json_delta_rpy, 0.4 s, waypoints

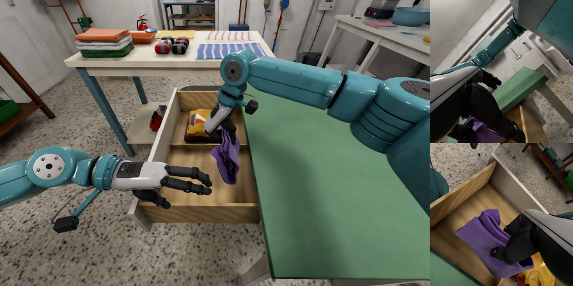R 567 -37 855, 0 -41 -91, 1 91 -41, 5, tips 15 32 125, 21 52 126, 2 51 127. L 372 64 892, 0 -61 -79, -3 79 -61, 96, tips 15 13 123, 21 -105 124, 4 -106 125. Base. Head 0 46. Camera 214 0 1217, 70 0 -72, 0 -100 0

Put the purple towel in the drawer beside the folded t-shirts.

{"right": {"position": {"x": -0.1, "y": -0.3, "z": -20.8}, "rotation": {"roll": 0.1, "pitch": 0.0, "yaw": 0.0}, "grip": 0.00, "thumb": {"thumb_x": 3.1, "thumb_y": 32.1, "thumb_z": -13.2}, "index": {"index_x": -2.3, "index_y": -23.1, "index_z": -11.3}, "middle": {"middle_x": 3.4, "middle_y": -11.6, "middle_z": -6.8}}, "left": {"position": {"x": -0.1, "y": 0.0, "z": 0.1}, "thumb": {"thumb_x": 0.4, "thumb_y": -0.8, "thumb_z": 1.1}, "index": {"index_x": -0.1, "index_y": -0.3, "index_z": 0.1}, "middle": {"middle_x": 0.1, "middle_y": -0.2, "middle_z": 0.7}}, "base": {"forward": 0.0, "left": 0.1, "turn_left": 0.0}, "head": {"pan": -0.1, "tilt": -0.1}}
